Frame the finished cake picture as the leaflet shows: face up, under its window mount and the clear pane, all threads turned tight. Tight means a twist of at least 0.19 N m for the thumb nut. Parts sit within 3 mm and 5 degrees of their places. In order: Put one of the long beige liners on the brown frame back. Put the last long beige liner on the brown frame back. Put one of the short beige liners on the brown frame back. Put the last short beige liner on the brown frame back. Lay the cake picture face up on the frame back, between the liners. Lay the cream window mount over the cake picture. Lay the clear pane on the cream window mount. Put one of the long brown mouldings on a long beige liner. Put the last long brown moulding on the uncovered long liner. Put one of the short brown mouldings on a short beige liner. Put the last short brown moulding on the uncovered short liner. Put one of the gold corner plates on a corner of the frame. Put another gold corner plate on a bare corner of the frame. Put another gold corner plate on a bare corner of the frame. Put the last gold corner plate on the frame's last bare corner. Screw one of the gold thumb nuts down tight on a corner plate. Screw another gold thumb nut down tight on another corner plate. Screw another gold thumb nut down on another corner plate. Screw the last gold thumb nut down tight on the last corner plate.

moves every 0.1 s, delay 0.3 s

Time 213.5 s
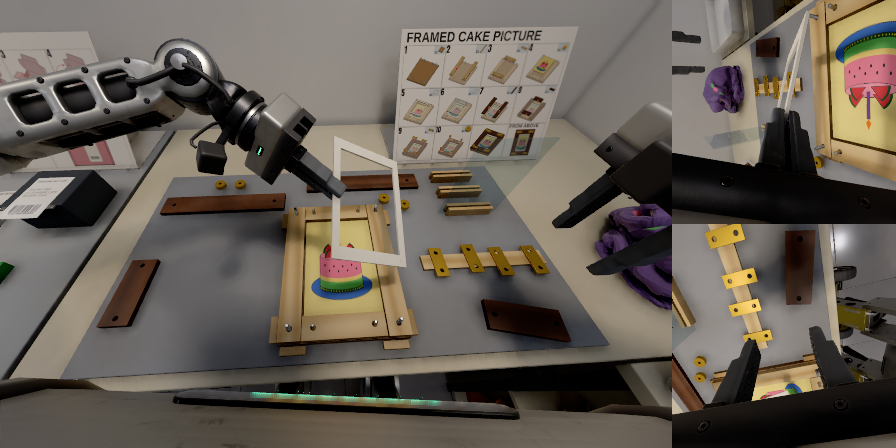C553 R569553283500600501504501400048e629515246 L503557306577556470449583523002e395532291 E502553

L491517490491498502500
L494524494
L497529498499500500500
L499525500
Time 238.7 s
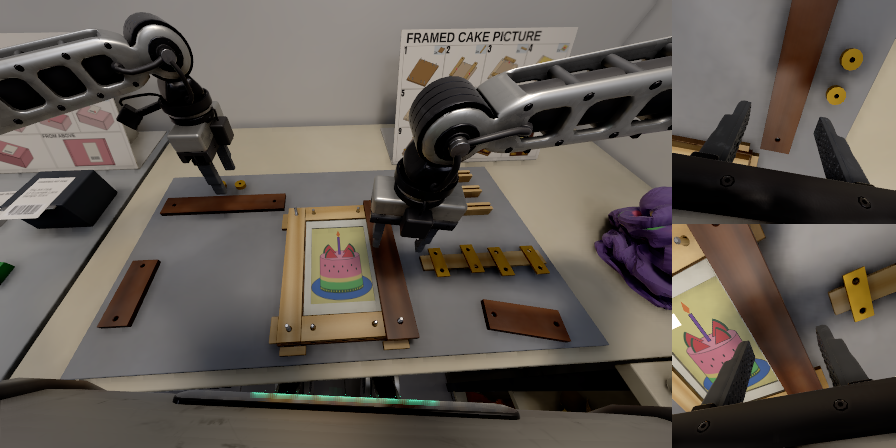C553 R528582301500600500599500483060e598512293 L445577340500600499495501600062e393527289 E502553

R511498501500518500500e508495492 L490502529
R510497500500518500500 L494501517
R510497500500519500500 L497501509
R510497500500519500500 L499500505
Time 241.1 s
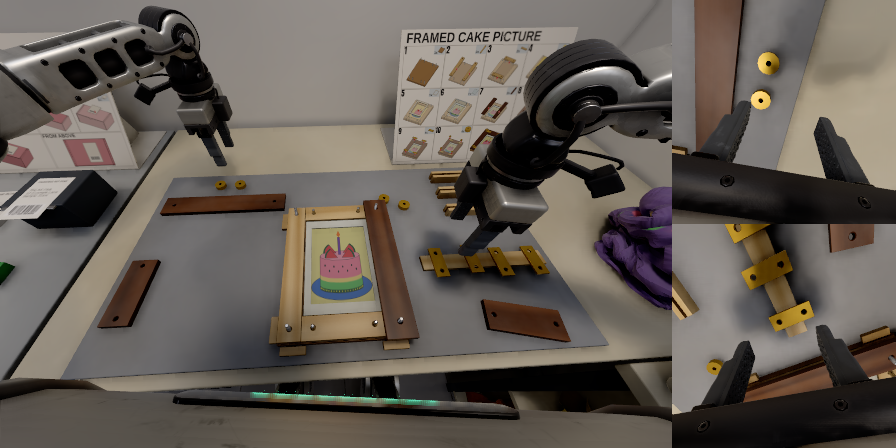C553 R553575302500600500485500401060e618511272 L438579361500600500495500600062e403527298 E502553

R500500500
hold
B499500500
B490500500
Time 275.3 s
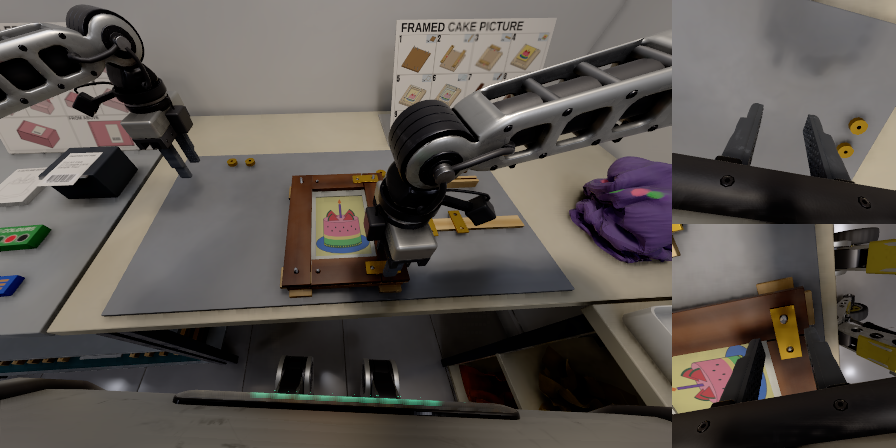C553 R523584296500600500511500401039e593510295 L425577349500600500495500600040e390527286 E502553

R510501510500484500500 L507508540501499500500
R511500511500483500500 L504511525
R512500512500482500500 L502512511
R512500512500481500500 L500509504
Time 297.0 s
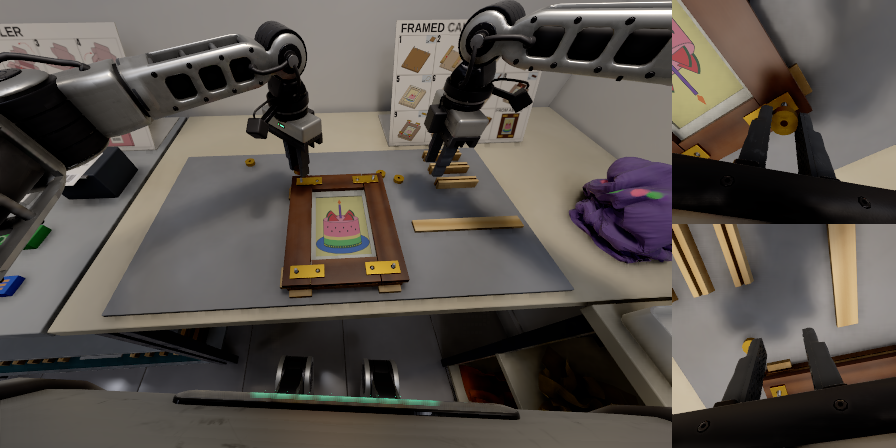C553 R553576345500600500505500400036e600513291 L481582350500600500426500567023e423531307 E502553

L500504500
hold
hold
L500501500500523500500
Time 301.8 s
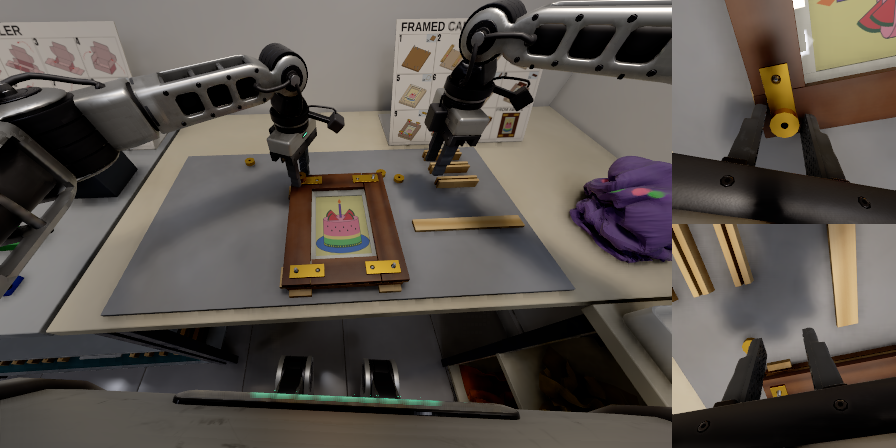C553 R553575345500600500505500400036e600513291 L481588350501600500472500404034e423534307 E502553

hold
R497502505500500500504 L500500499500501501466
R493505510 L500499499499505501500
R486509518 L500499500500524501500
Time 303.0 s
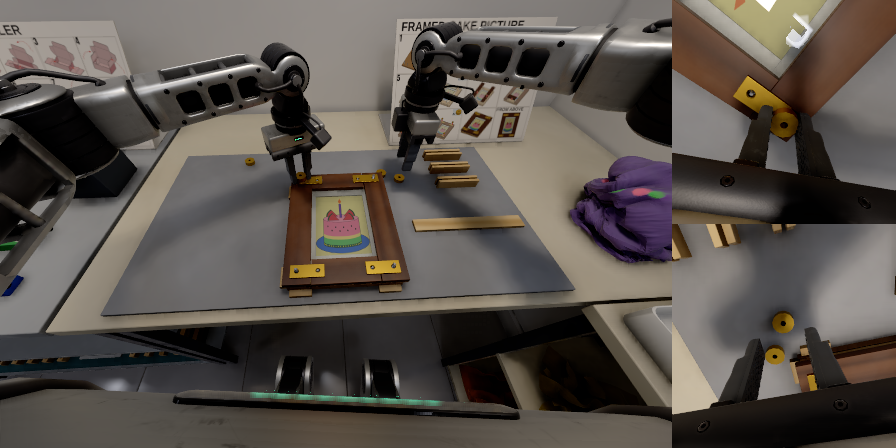C553 R542584360500600500505500400040e584519301 L481588350499600500408499462023e424533307 E502553

hold
L500499500500502500500
R501500500
hold
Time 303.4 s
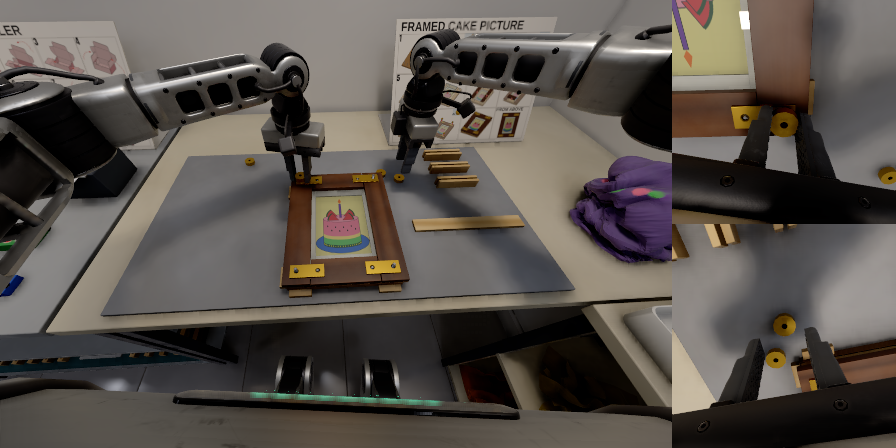C553 R542586360500600500505500400040e583520301 L481588350499600500402499521023e423533307 E502553

R500500500
hold
hold
L500498500
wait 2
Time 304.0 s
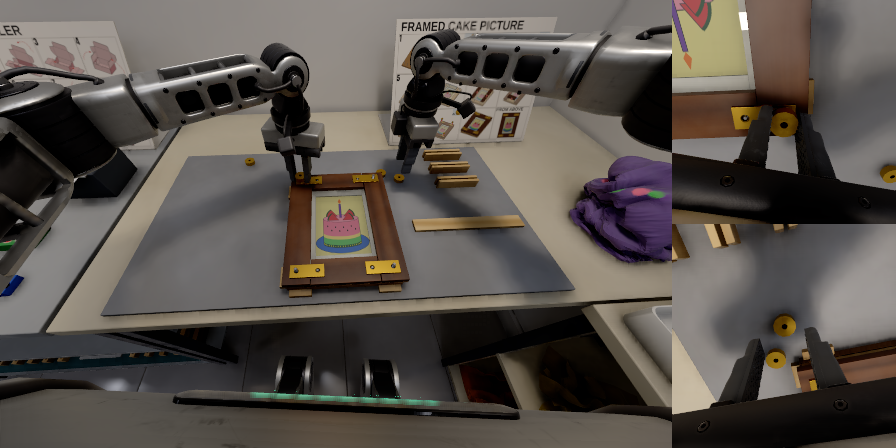C553 R542586360500600500505500400040e583520301 L481588350499600500402499522023e423533307 E502553

L500498500500523500500
L500498500500546500500
L500497500500555500500
L500497501499555500500
L500497501499556500500
L501497501500556499500
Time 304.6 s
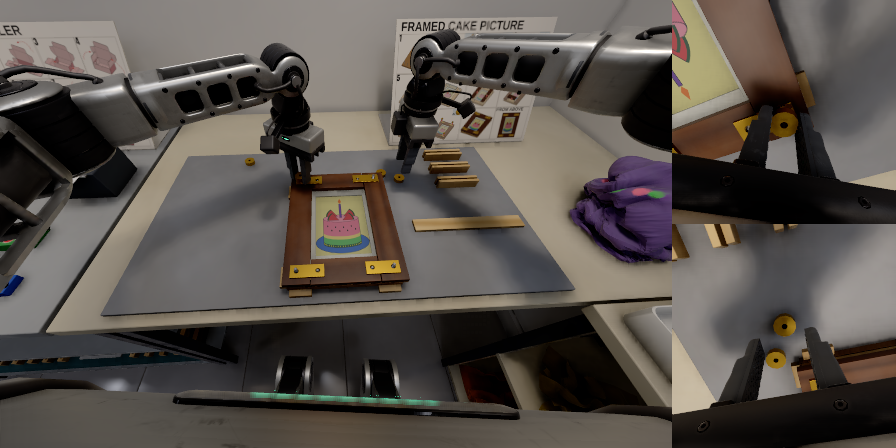C553 R542586360500600500505500400040e583520301 L481588350499600500421499561023e423533307 E502553

L501497501500556499500
L501496501500556499500
L500496501500556499500
L500496501500556499500
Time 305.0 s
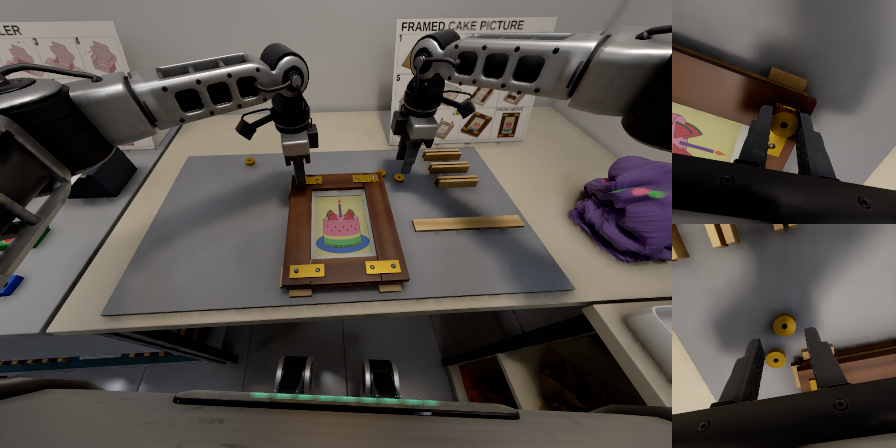C553 R542586360500600500505500400040e583520301 L481588350500600500492500600023e423532307 E502553

L500497501500556500500
L500497501500556500500
L500497501500556500500
L500496500500556500500
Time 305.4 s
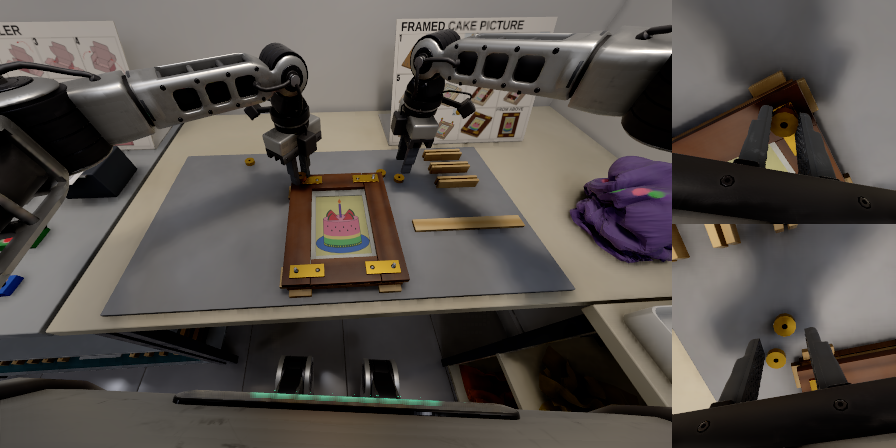C553 R542586360500600500505500400040e583520301 L481588350500600500569500572023e423532307 E502553

L500496500500556499500
L500497500500552499511
L501497501500533500500
L501497501500509500500
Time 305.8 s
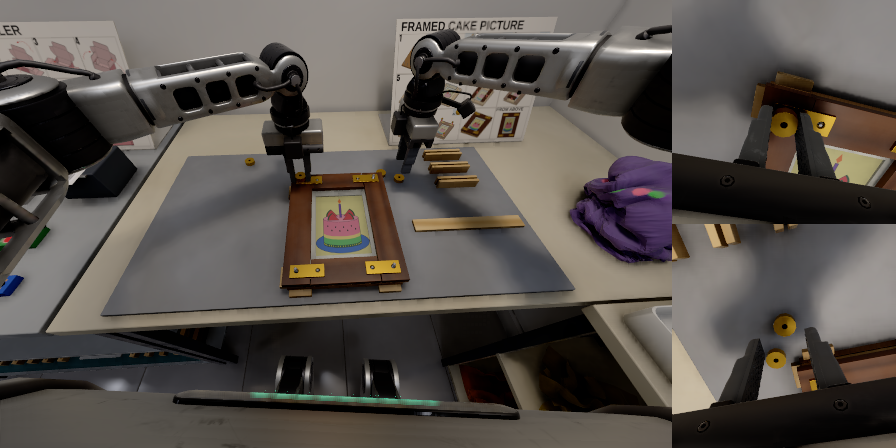C553 R542586360500600500505500400040e583520301 L481588350500600500600500497023e423531307 E502553

L500501499500481500500
L499502499500459500500
L499501499500450500500e499497500
Re499496500 L500500500500448500500
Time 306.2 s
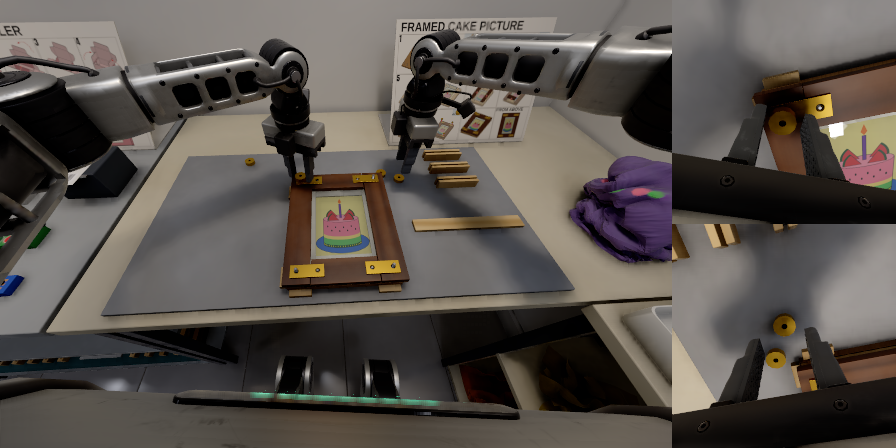C553 R542586360500600500505500400040e583520301 L482587350500600500593500464034e423531308 E502553

L500500500500448500500
L500501500500448500500
L500501500500448500500
L500500500500448500500
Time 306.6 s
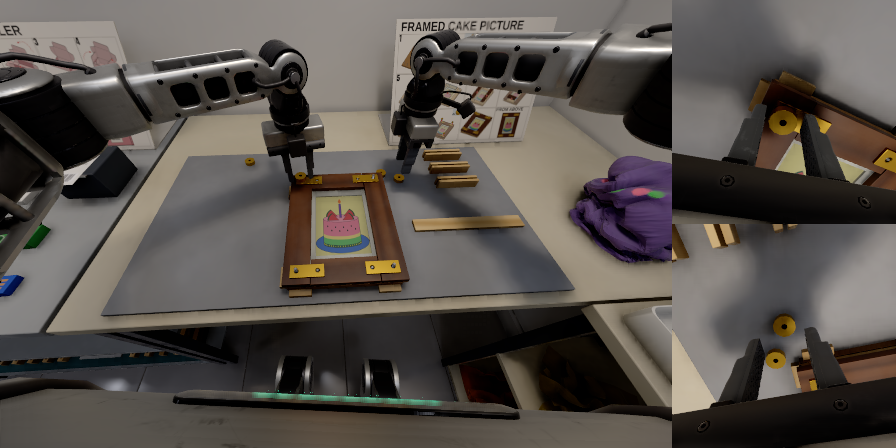C553 R542586360500600500505500400040e583520301 L482587350500600500596500527034e423530308 E502553

L500500500500449500500
L500500500500449500500
L500500500500448500500
L500500500500448500500
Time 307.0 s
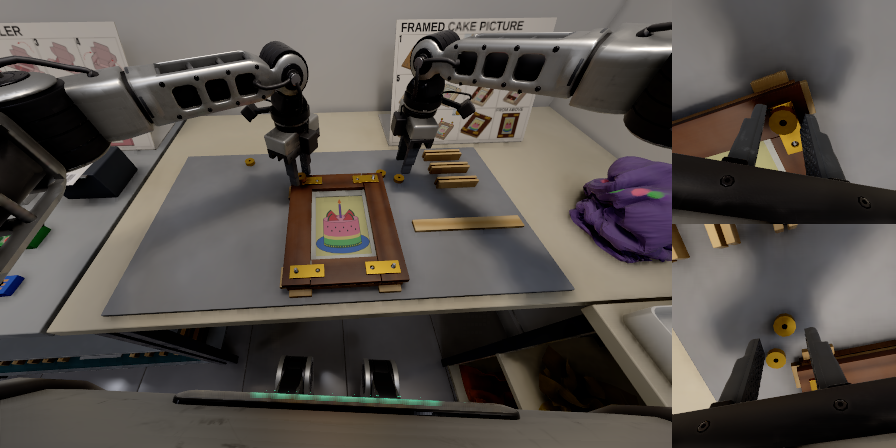C553 R542586360500600500505500400040e583519301 L481587350500600500541500591034e423531308 E502553

L500500500500449500500
L500500500500449500500
L500499500500448500500
L500499500500448500500
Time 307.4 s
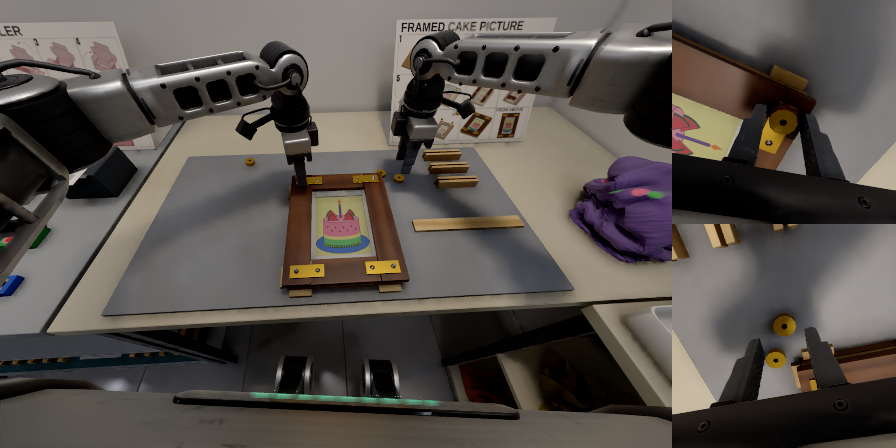C553 R542586360500600500505500400040e583519301 L481587350500600500466500594034e423531308 E502553

L500500500500448500500
L500500500500448501500
L500500500500449501500
L500500500500449500500
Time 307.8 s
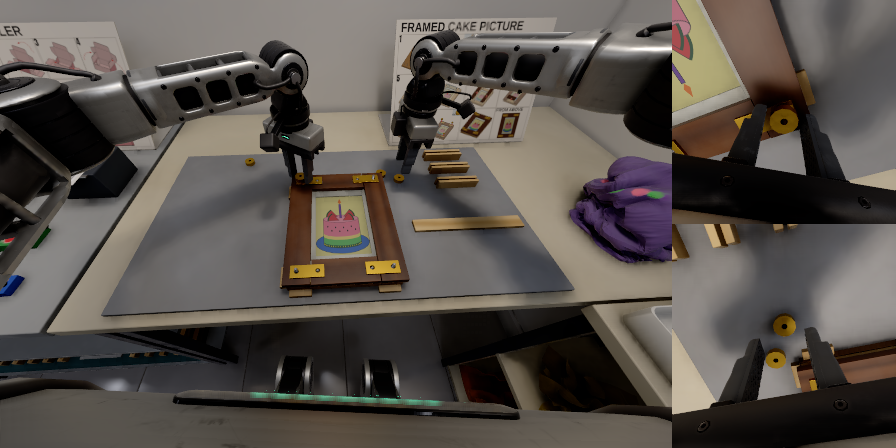C553 R542586360500600500505500400040e583519301 L481587350500600500410500544034e423532308 E502553

L500500500500448500500
L500500500500448500500
L500500500500449500500
L500500499500449500500
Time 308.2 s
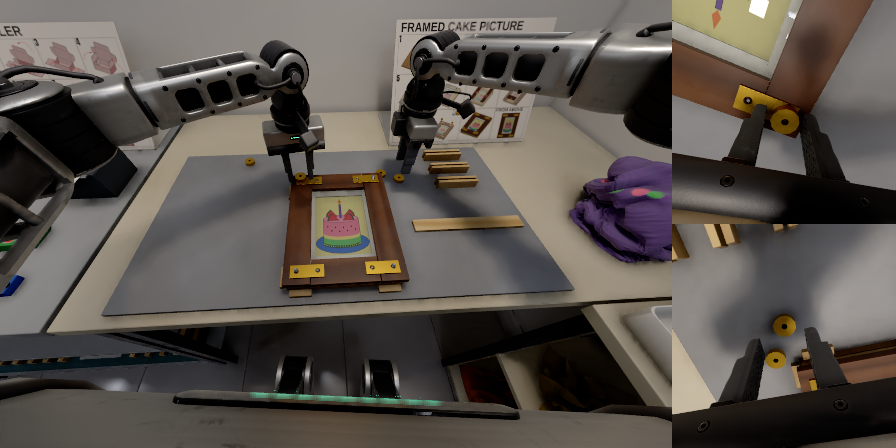C553 R542586360500600500505500400040e583519301 L481587350500600499405500468034e424533308 E502553

L500500500500448501500
L500500500500451501500
L500500500500470500500
hold
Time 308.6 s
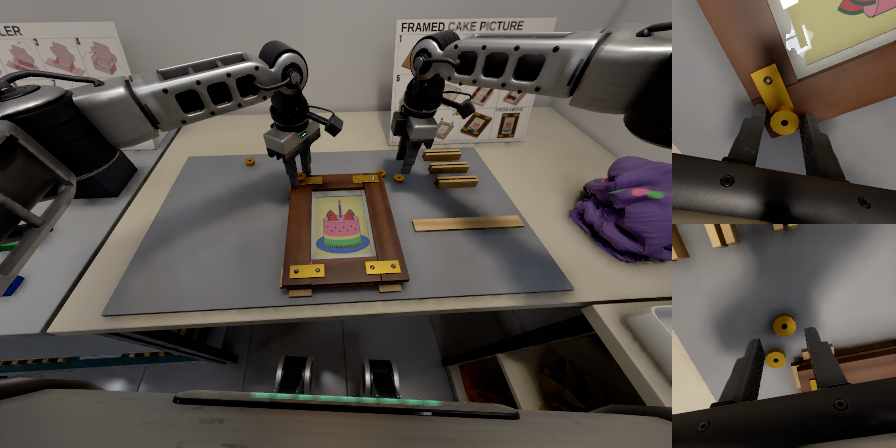C553 R542586360500600500505500400040e583519301 L482587350500600499454500411034e423534307 E502553

L500500500500498500500
hold
hold
hold
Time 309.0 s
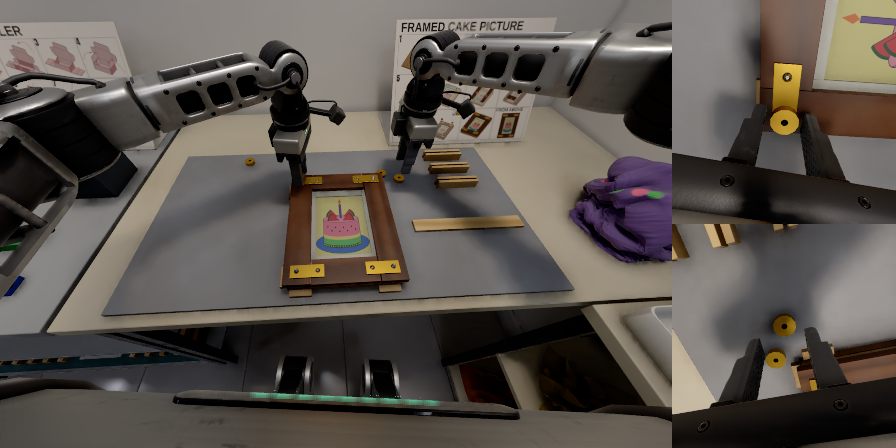C553 R542586360500600500505500400040e583519301 L481587350500600499489499401034e424534307 E502553

hold
L500501500
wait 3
L500501500500501500466
L500501500500505500500
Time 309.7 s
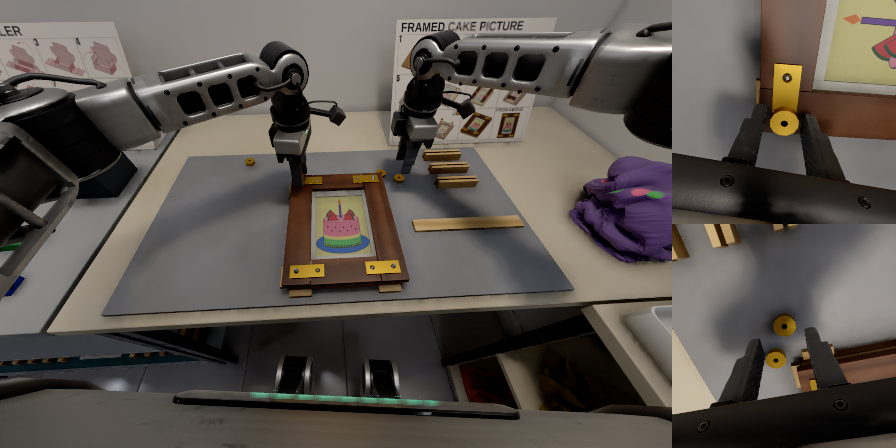C553 R542586360500600500505500400040e583519301 L481587350500600499490499401034e424534307 E502553

L500501500500524500500
L500501500500544500500
L500501500500554500500
L500501500500556499500
L500501500500556499500
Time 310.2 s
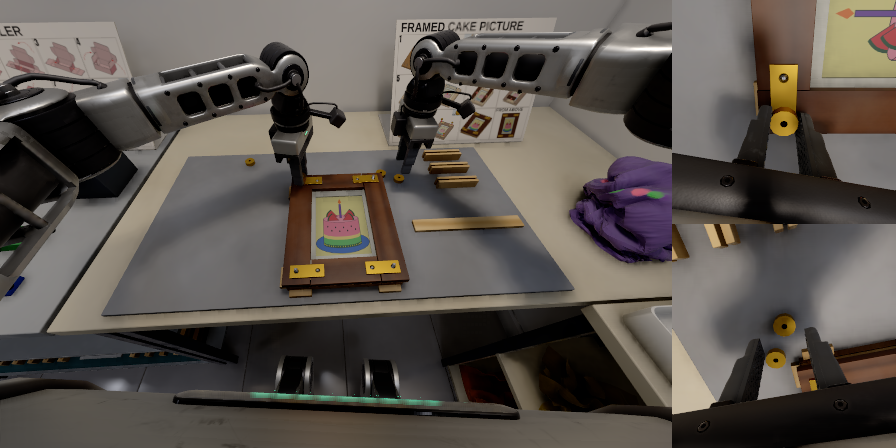C553 R542586360500600500505500400040e583519301 L481588350500600499474499403024e424534307 E502553

L500501500500556500500
L500500501501556500500
L500500501500556500500
L500500501500556500500
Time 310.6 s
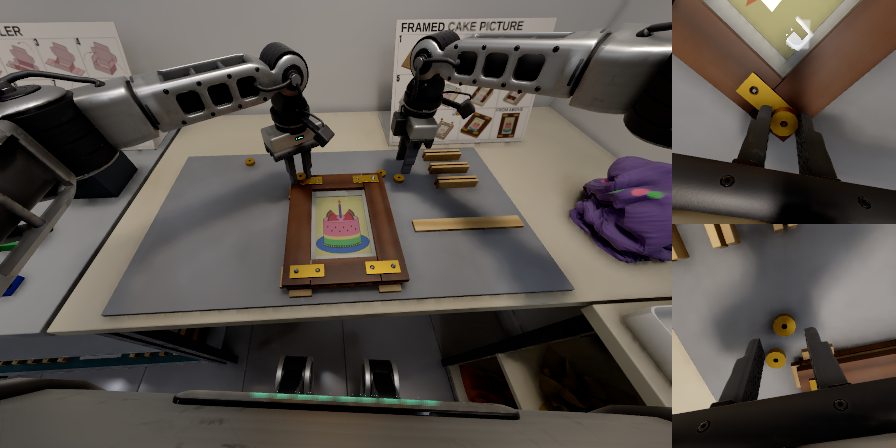C553 R542586360500600500505500400040e583519301 L481588350500600499412500453024e423534307 E502553

L500500501500556500500
L501500501501556500500
L501500501500556499500
L501500501500556499500
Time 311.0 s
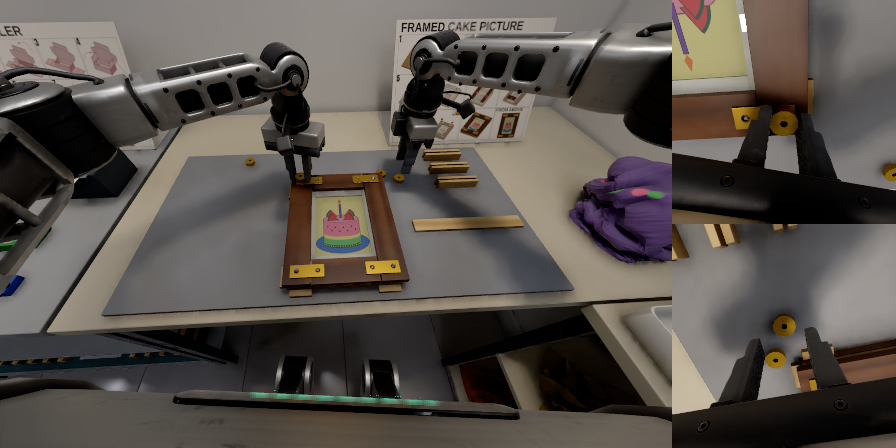C553 R542586360500600500505500400040e583519301 L481588350499600500406500534024e423533308 E502553

L501500500500556500500
L500500500501556500500
L500500500501556500500
L500500500500556500500
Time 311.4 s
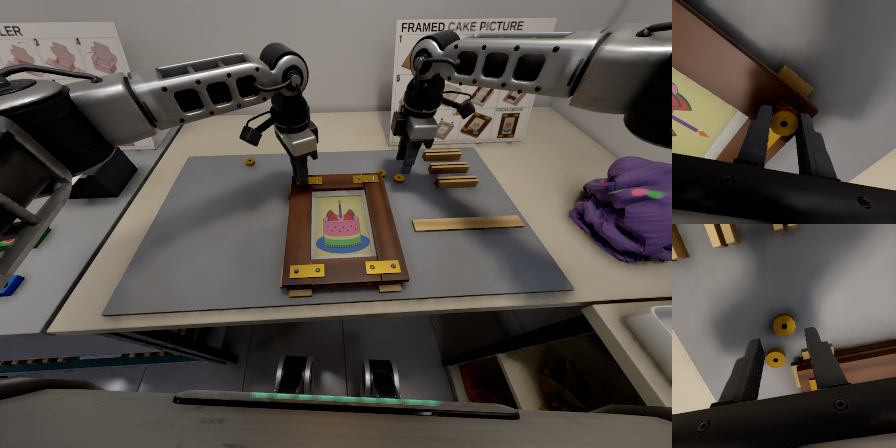C553 R542586360500600500505500400040e583519301 L481588350500600500462500593024e423532307 E502553

L500500500500556500500
L500500500500556500500
L500500500500556500500
L500500500500556500500
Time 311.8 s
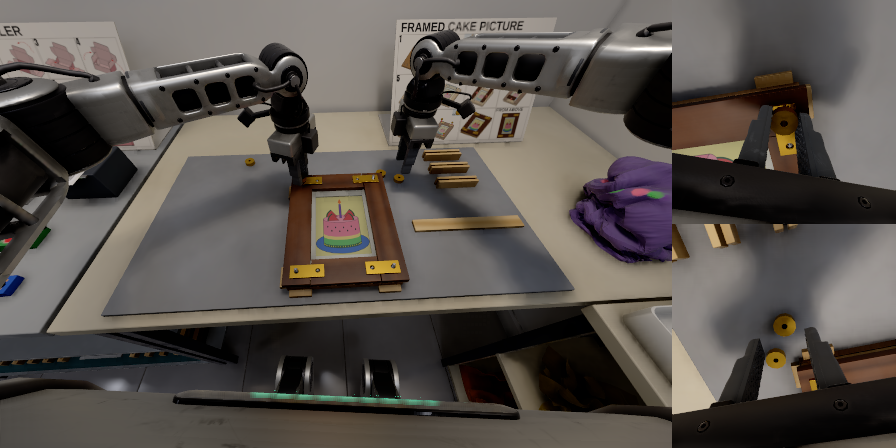C553 R542586360500600500505500400040e583519301 L481588350500600501544499590023e423532307 E502553

L500500500500556500500
L501500500500556500500
L501500500500553500511
L501500500500533500500
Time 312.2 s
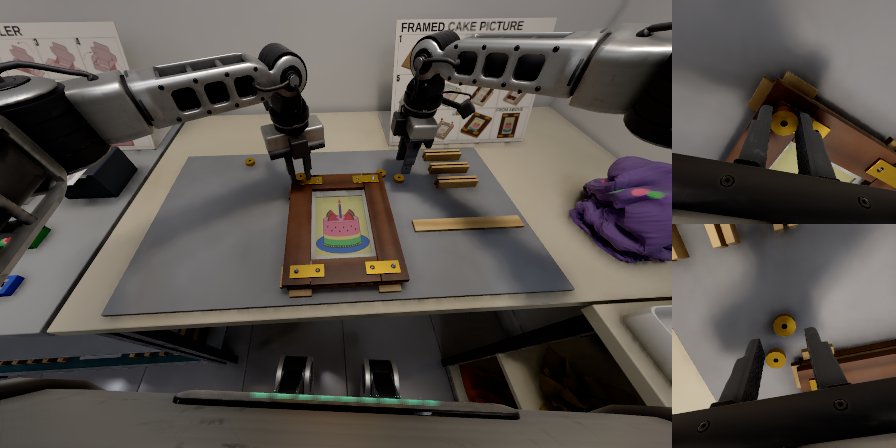C553 R542586360500600500505500400040e583519301 L481588350501600500596499528023e423532307 E502553

L500500500500509500500
L499500500500481500500
L499500500500459500500
L500500500500450500500
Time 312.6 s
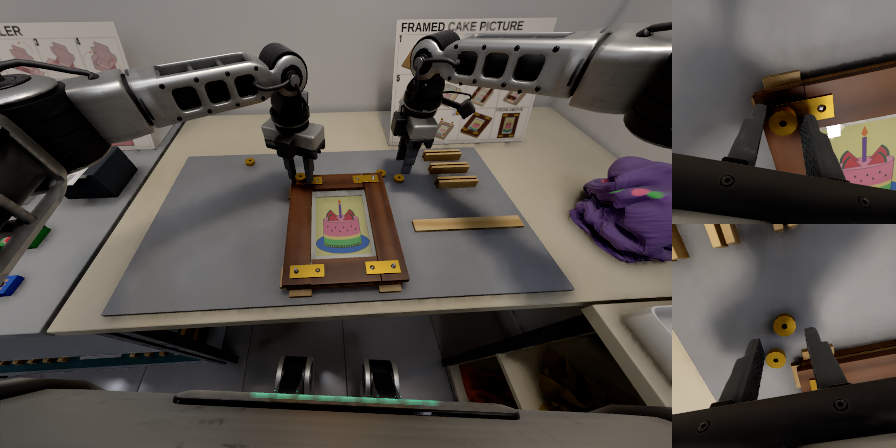C553 R542586360500600500505500400040e583519301 L482588350501600500591499460034e423531307 E502553

L500500500500449500500e501496501
L500500500500449500500
L500500500500449500500
L500500500500449500500
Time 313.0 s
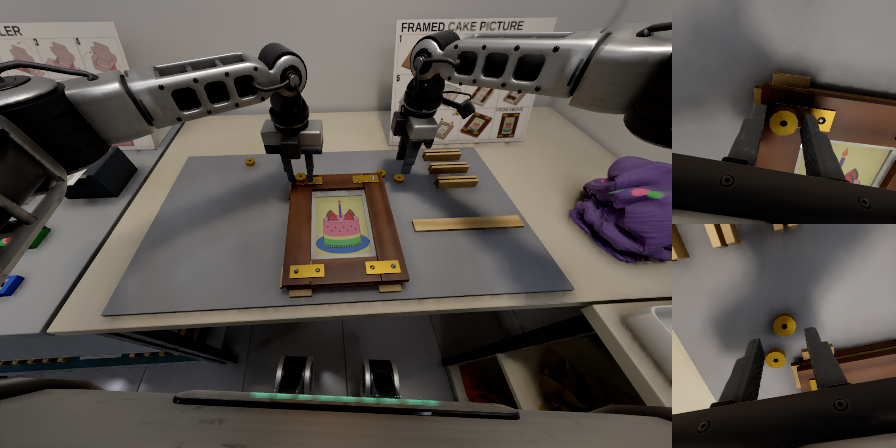C553 R542586360500600500505500400040e583519301 L482588350501600500600499506034e423532307 E502553

L500500500500449500500
L500500500500448500500
L500500500500448500500
L500500500500449500500
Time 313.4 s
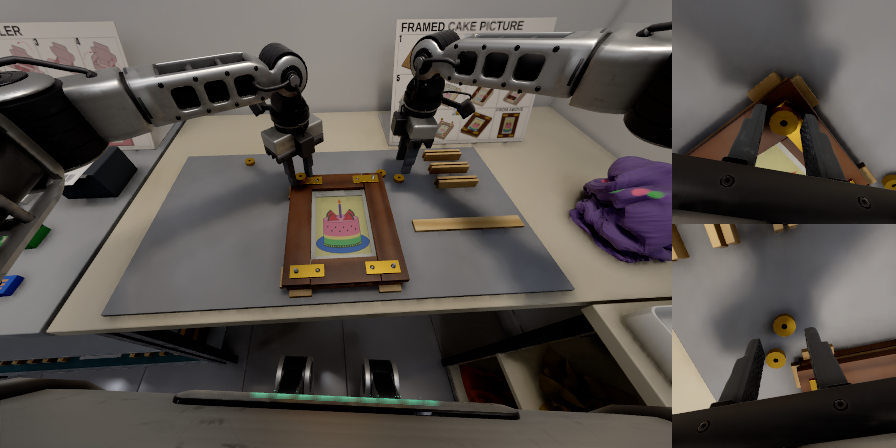C553 R542586360500600500505500400040e583519301 L482588350500600501568499574034e423531307 E502553

L500500500500449499500
L500500500500449499500
L500500500500449500500
L500500500500449500500
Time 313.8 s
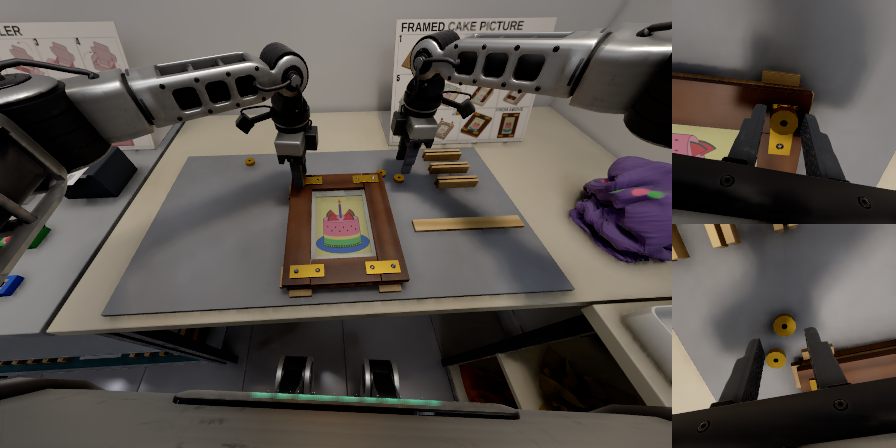C553 R542586360500600500505500400040e583519301 L481588350500600501497499600034e423531307 E502553

L500500500500449500500
L500500500500448500500
L500500500500448500500
L500500500500449500500
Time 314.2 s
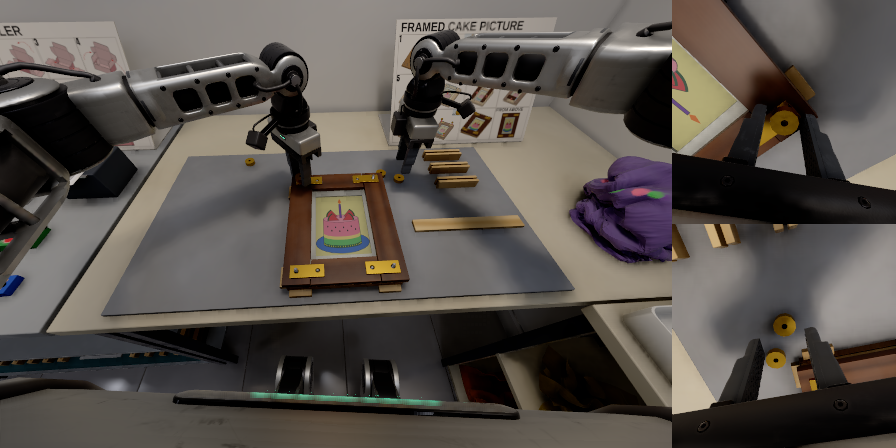C553 R542586360500600500505500400040e583519301 L482588350500600501429500570034e423532307 E502553

L500500500499449500500
L500501500499449500500
L500501500500449500500
L500500500500449500500
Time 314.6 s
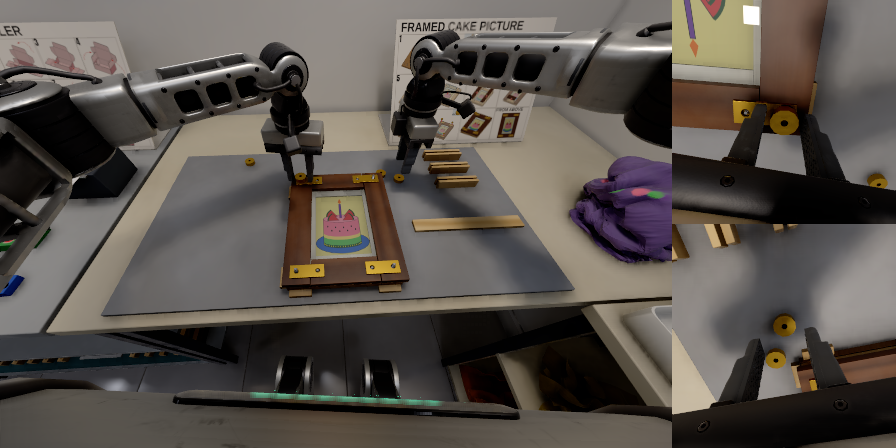C553 R542586360500600500505500400040e583519301 L481588350500600500400500500034e423533307 E502553

L500499500500452500500
L500500500500470500500
L500500500500489500500
L500500500
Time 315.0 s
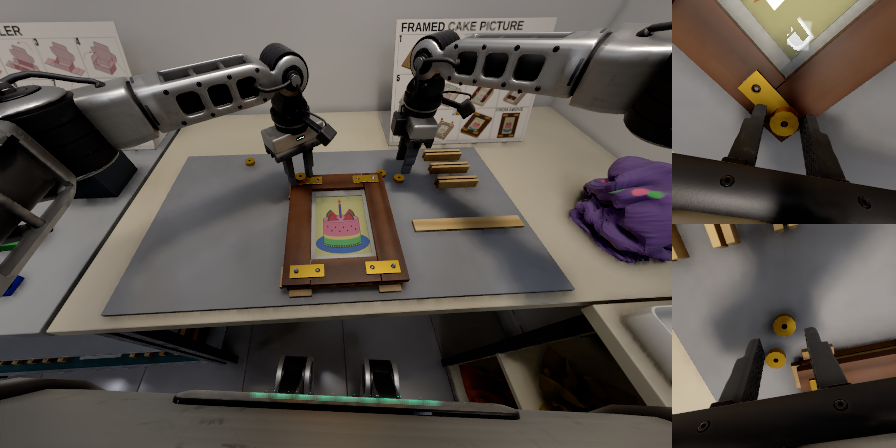C553 R542586360500600500505500400040e583519301 L481588350500600500428500431034e423534307 E502553

hold
L500500500500501500466
L500500500500501501500
L500500500500504501500
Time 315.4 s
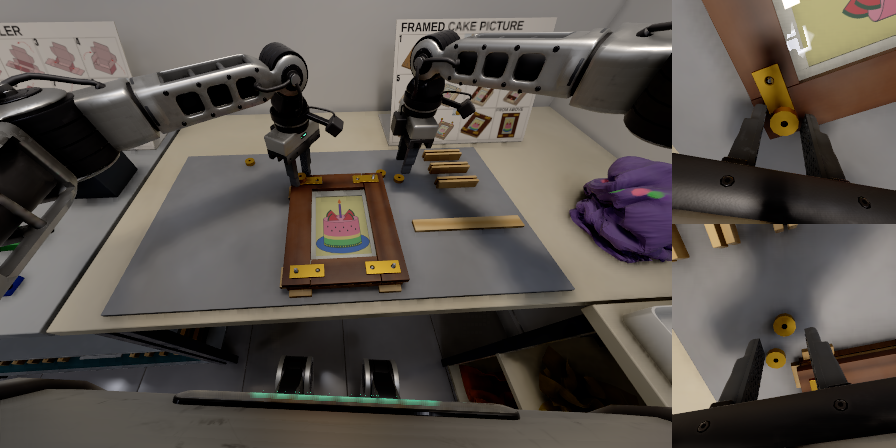C553 R542586360500600500505500400040e583519301 L482588350500600500449500414034e423534307 E502553

L500500500500523501500
L500500500500545500500
L500500500500554500500
L500500500500556500500
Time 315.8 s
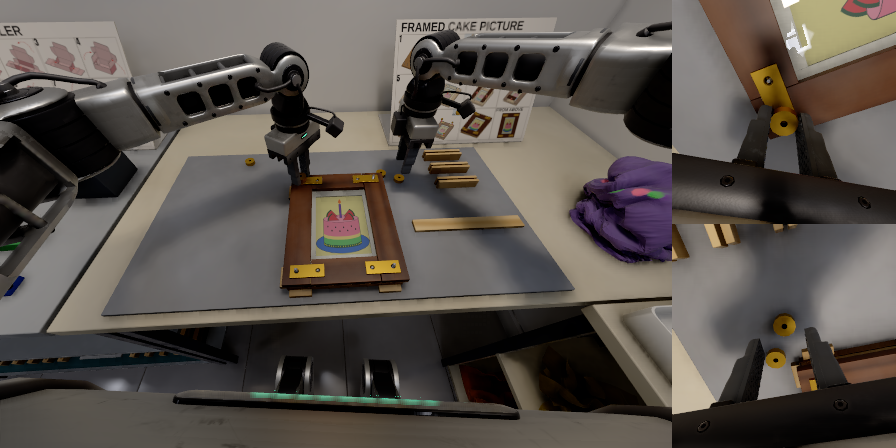C553 R542586360500600500505500400040e583519301 L481588350500600500447500415025e424534307 E502553

L500500500500556500500
L500500500500556500500
L500500500500556500500
L500500500500556501500
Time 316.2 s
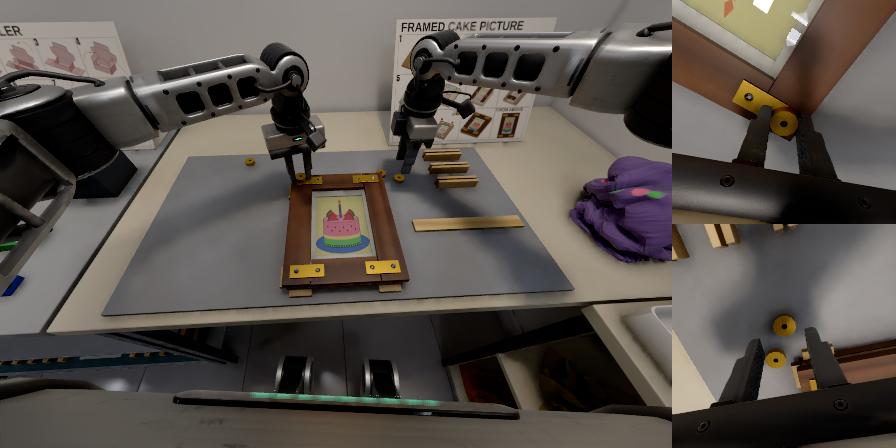C553 R542586360500600500505500400040e583519301 L481588350499600500404500473025e423533307 E502553

L500500500500556501500
L500500500500556501500
L500500500500556500500
L500500500500556500500
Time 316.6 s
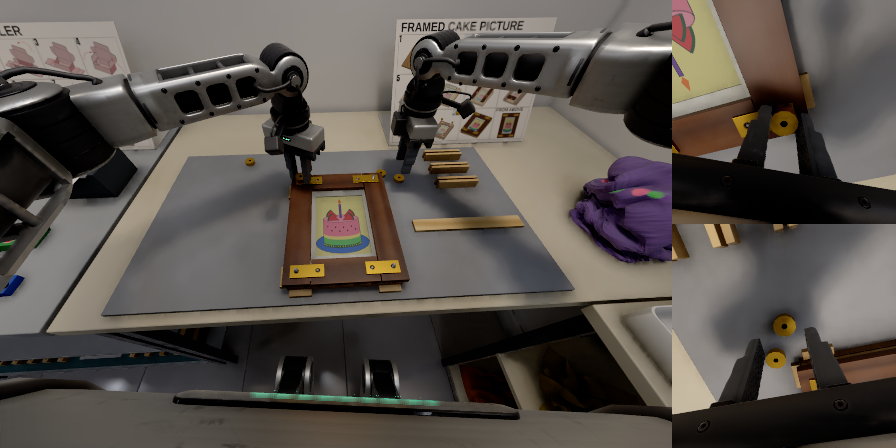C553 R542586360500600500505500400040e583519301 L481588350500600501415499553025e423533307 E502553

L500500500500556500500
L501500500500556500500
L501499500500556501500
L501499500500556501500
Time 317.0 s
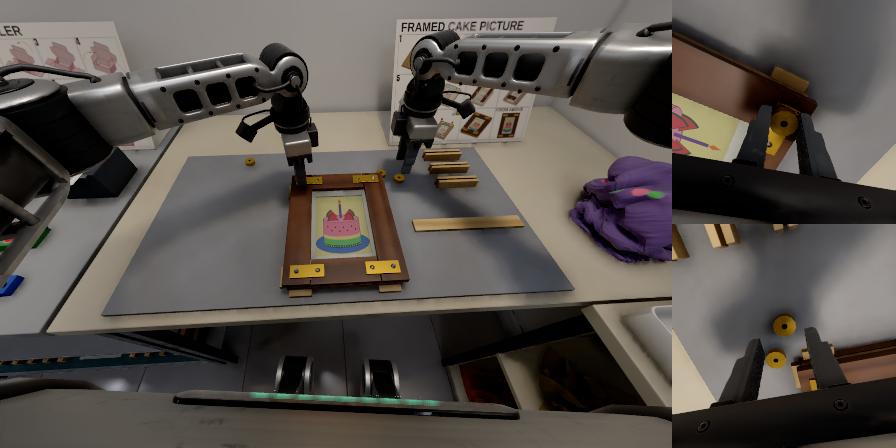C553 R542586360500600500505500400040e583519301 L481588350500600501483499599025e423532307 E502553

L500499500499556500500
L500499500499556500500
L500499500499556500500
L500499500500556500500
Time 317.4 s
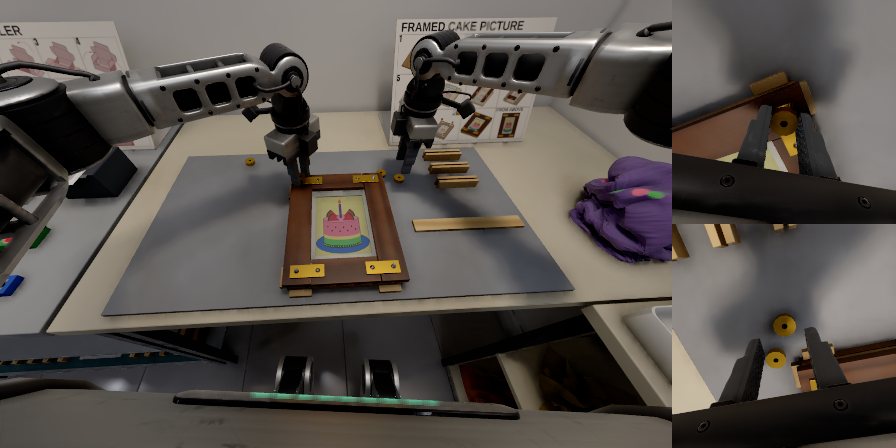C553 R542586360500600500505500400040e583519301 L481588350500600501562499579025e423532307 E502553

L500499500500556500500
L500499500500552500510
L500499500500533500500
L500499500500509500500
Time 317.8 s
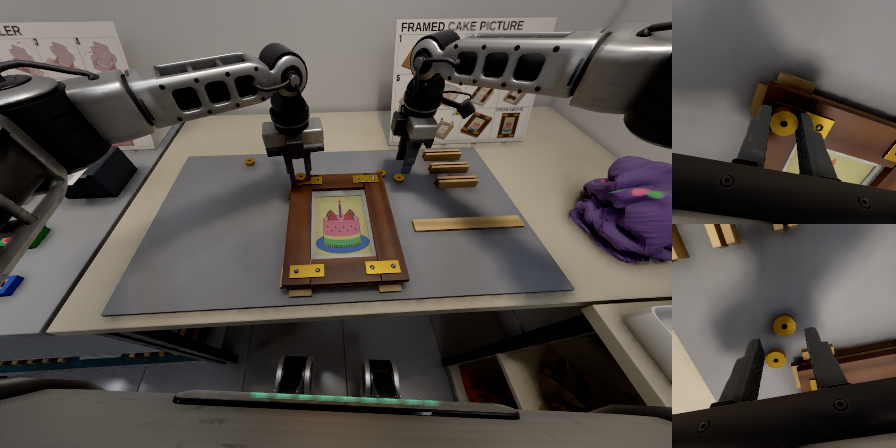C553 R542586360500600500505500400040e583519301 L481588350500600500600500507025e423531307 E502553

L500501500500481500500
L500501500500460500500e501496501
L500500500500450500500
L500499500500448500500
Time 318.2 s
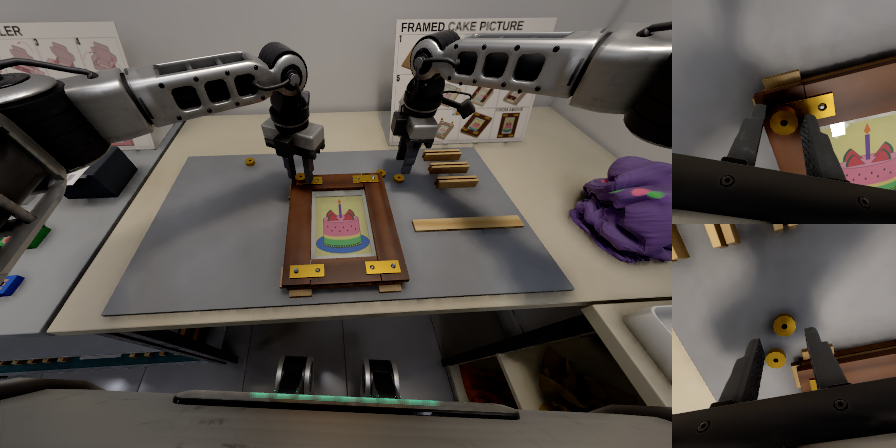C553 R542586360500600500505500400040e583519301 L481587350501600500591499459035e423531307 E502553

L500500499500449500500
L500501500500449500500
L500500500500449500500
L500500500500449500500
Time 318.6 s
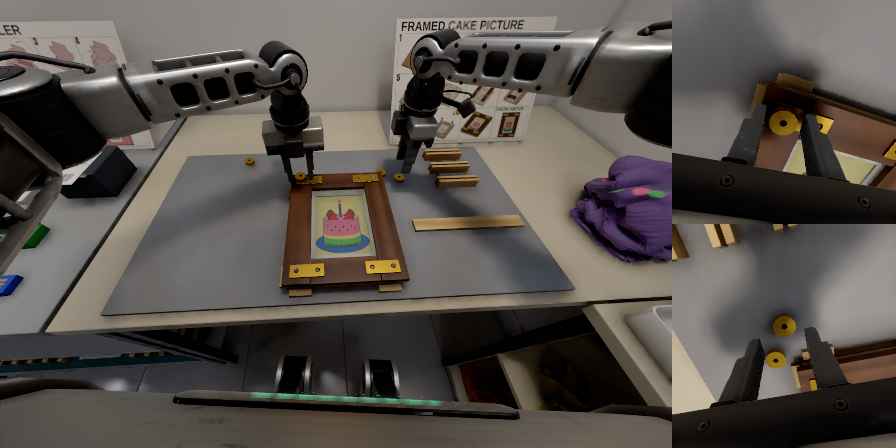C553 R542586360500600500505500400040e583519301 L482587350500600500597500525035e423530308 E502553

L500500500500449500500
L500500500500448500500
L500500500500448500500
L500500500501449500500
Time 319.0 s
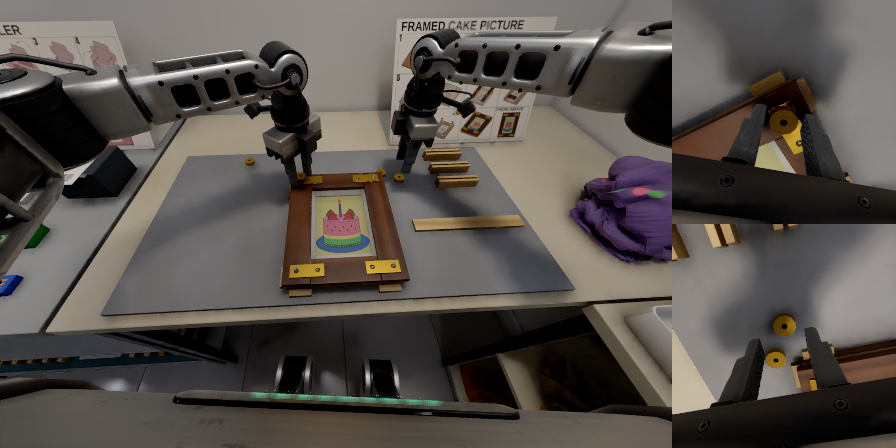C553 R542586360500600500505500400040e583519301 L482587350500600500553500585035e423530308 E502553

L500500500501449500500
L500500500500449500500
L500500500500449500500
L500500500500449500500
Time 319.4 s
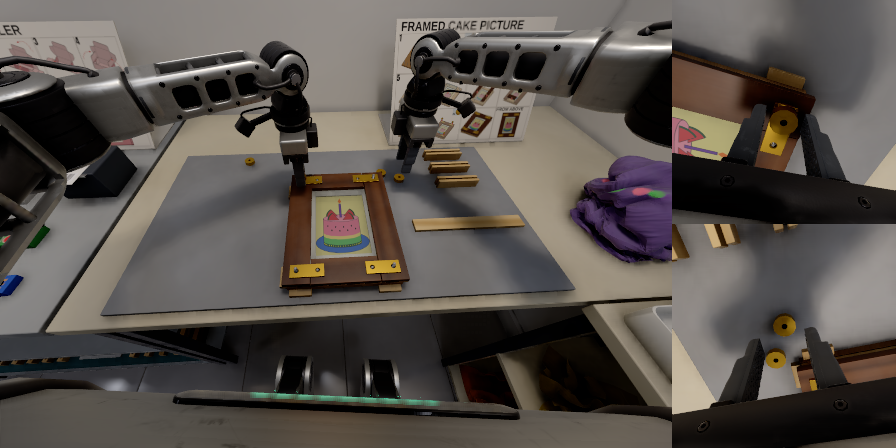C553 R542586360500600500505500400040e583519301 L481587350500600501478499598035e423531307 E502553

L500500500500449500500
L500500500500448500500
L500500500500448500500
L500500500501449500500
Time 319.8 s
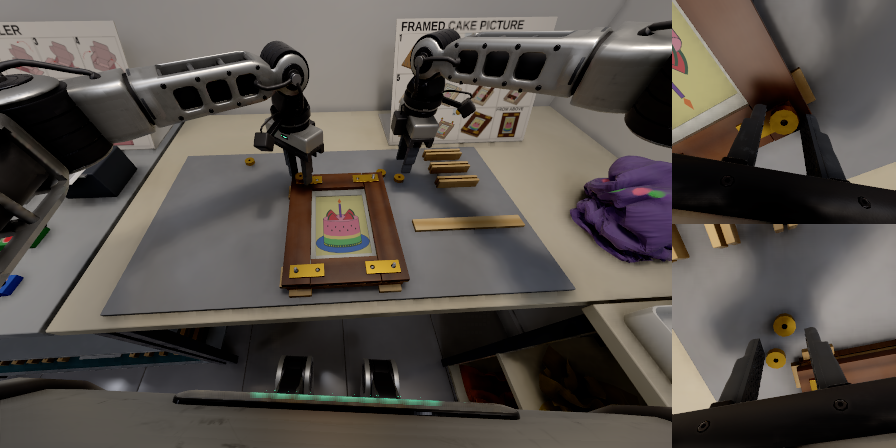C553 R542586360500600500505500400040e583519301 L481587350499600500417499555035e423531308 E502553

L500500500501449500500
L500500500500449500500
L500500500500449500500
L500501500500452500500
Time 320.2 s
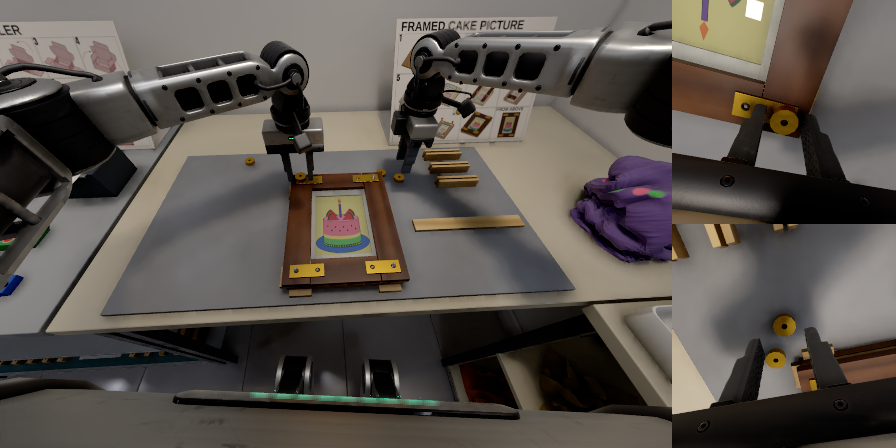C553 R542586360500600500505500400040e583519301 L481587350499600500402499482035e423532308 E502553

L500500499500470500500
L500500500500489500500
hold
L500500500
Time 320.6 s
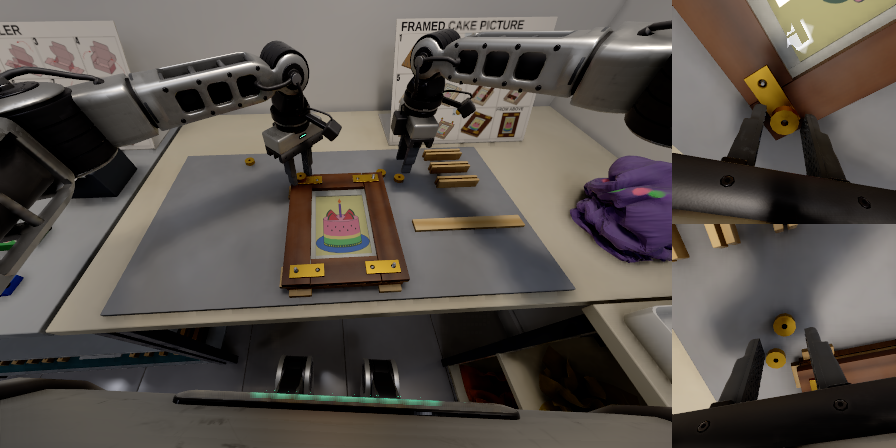C553 R542586360500600500505500400040e583519301 L481587350499600500440500420035e424533307 E502553

L500500500500501500465
hold
L500500500499504499500
L500500500499523499500
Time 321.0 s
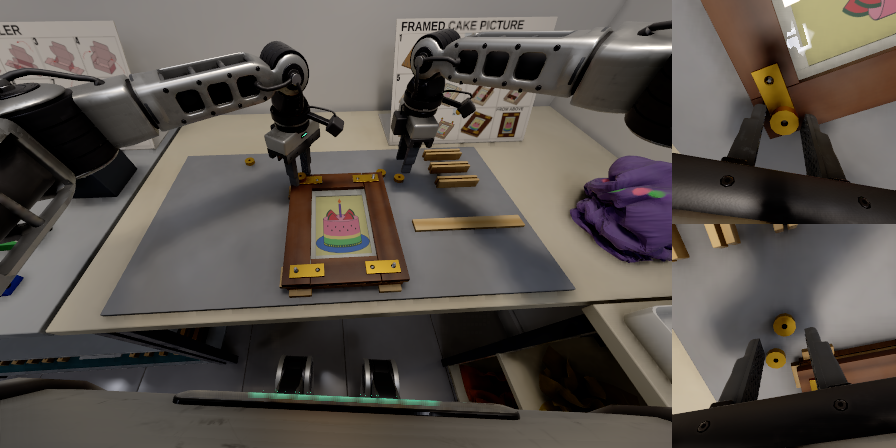C553 R542586360500600500505500400040e583519301 L481587350499600500449500414035e424533307 E502553

L500500500500542500500
L500500500500551500500
L500500500500552500500
L500500500500552500500
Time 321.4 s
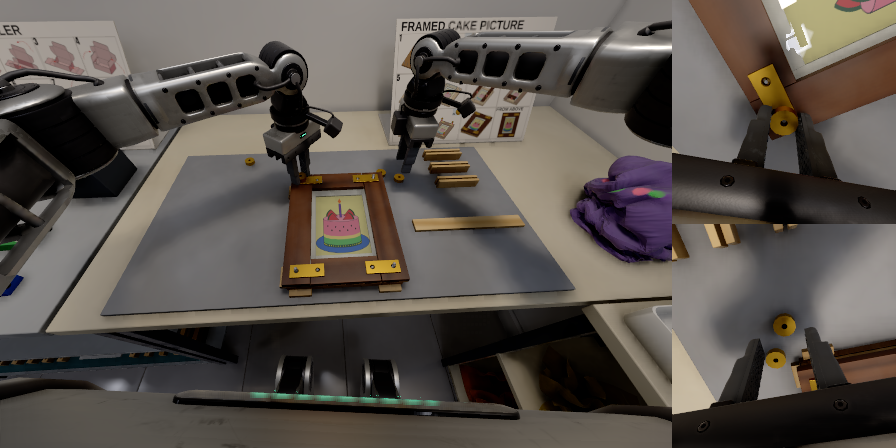C553 R542586360500600500505500400040e583519301 L481587350500600499437499423025e423533307 E502553

L500500500500553500500
L500500500500553500500
L500500500500553500500
L500500500500553499500
